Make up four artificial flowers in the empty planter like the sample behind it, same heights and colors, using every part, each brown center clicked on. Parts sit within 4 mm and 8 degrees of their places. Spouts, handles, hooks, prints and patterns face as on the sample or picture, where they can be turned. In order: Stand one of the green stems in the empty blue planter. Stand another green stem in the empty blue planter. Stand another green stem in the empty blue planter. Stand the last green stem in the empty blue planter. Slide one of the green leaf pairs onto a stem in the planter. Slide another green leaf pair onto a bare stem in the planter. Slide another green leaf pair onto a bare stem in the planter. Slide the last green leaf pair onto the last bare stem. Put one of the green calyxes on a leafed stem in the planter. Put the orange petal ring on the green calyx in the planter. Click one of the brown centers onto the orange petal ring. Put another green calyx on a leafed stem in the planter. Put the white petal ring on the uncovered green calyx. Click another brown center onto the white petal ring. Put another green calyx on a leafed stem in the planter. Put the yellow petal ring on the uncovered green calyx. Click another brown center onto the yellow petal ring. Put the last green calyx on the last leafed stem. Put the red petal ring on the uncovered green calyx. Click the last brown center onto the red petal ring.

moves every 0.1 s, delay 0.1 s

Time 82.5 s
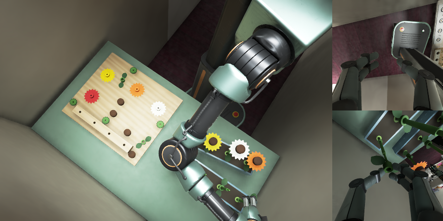C575 R577732224535588531472478594010t500486645i512517646m488510644e508684268 L642794399502600502424503435039t500529645i512472647m488472647e603685445

R501519500
R501520500
R500519500
R500518500
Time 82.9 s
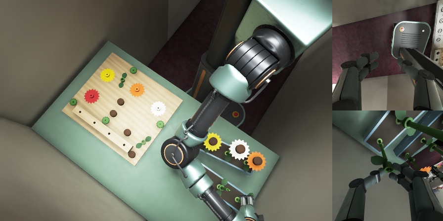C575 R577739224535588531472478593010t500486645i512517646m488510644e510688270 L642794399502600502424503435039t500529645i512472647m488472647e603685445

R500519500
R501525501
R501531501
R500534501
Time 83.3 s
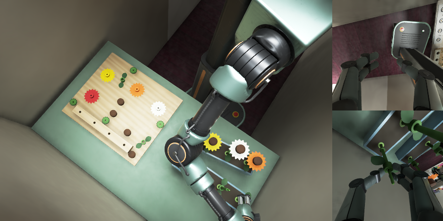C575 R577747224536588531472478594010t500486645i512517646m488510644e513692272 L642794399502600502424503435039t500529645i512472647m488472647e603685445

R500532500
R500524500
R500514500
R500506500
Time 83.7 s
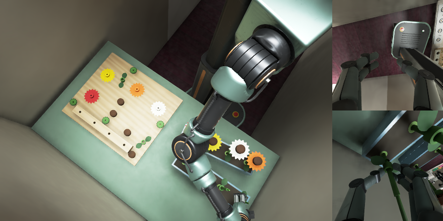C575 R577760224536588531472478593010t500486645i512517646m488510644e519697275 L642794399502600502424503435039t500529645i512472647m488472647e603685445

hold
hold
R500502500t500503499i500494498
Rt500499500i500499500
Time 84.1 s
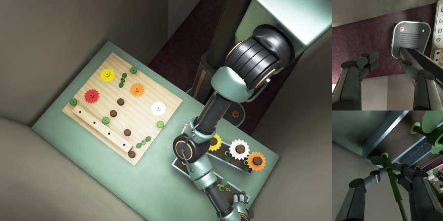C575 R577761224535588531472478594010t500486645i512517646m488510644e520698275 L642794399502600502424503435039t500529645i512472647m488472647e603685445

Rt500499500i500502500m500502500
Rt500498500i500503500m500503500
Rt500497500i500504500m500505500
R500500501t500491500i500507500m500509501
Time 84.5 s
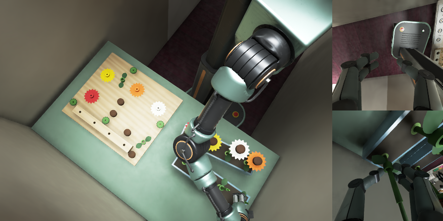C575 R577762224535588531472478594014t500484646i512520647m488512644e520698275 L642794399502600502424503435039t500529645i512472647m488472647e603685445

R495492500t500487500i500510500m500514502
R490482498i500506500m500512502
R483469495501500500500i500503500m500509501
R478459494503500501500
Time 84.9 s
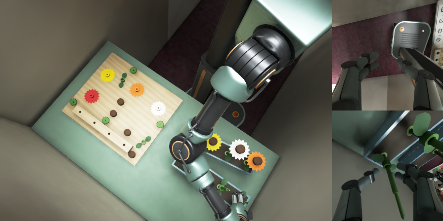C575 R574756223535588531472478594037t500472646i512528647m488525646e516696274 L642794399502600502424503435039t500529645i512472647m488472647e603685445

R478453492504500501500
R483452493503500501500
R489449496502500501500
R497450501502500501500
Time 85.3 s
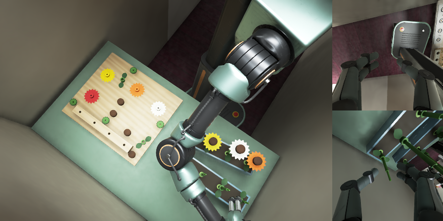C575 R566736220534588534473474593040t500471646i512528647m488528646e506683268 L642794399502600502424503435039t500529645i512472647m488472647e603685445

R508453510
R519458519
R527466528
R531471533
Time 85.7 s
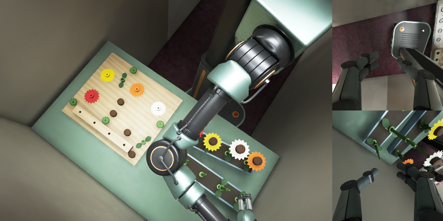C575 R570717225533588535473473592040t500471646i512528647m488528646e499670264 L642794399502600502424503435039t500529645i512472647m488472647e603685445

R532476536500500499500
R532479538499500498500
R530482540498500498500
R528483540497500498500
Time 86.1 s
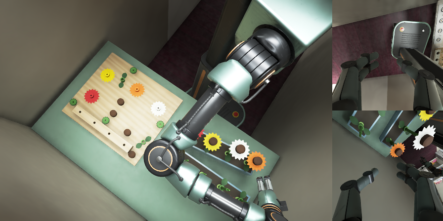C575 R584707241534588534473475593040t500471646i512528647m488528646e498665264 L642794399502600502424503435039t500529645i512472647m488472647e603685445

R522486534497500498500
R516490525
R508495514
R503499505
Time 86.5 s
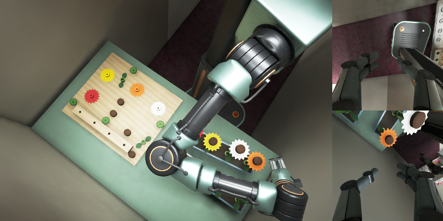C575 R592701254536588531472478594040t500471646i512528647m488528646e499667264 L642794399502600502424503435039t500529645i512472647m488472647e603685445

R500501501500500500500
hold
B499500500
B491497498
